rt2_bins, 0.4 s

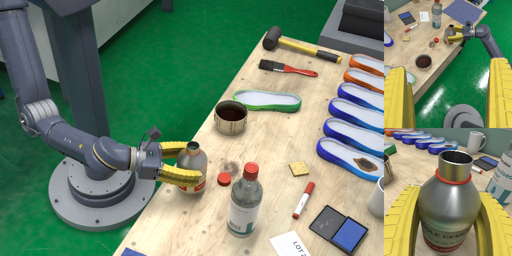R 742 -209 89, 66 71 -25, 73 -68 0, 77. L 452 108 465, 56 -58 -59, -58 -78 21, 110. Camera 1198 -819 983, -43 56 -70, 77 63 2

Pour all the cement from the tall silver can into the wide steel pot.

0 128 128 129 127 128 128 1 128 128 128 128 128 128 0
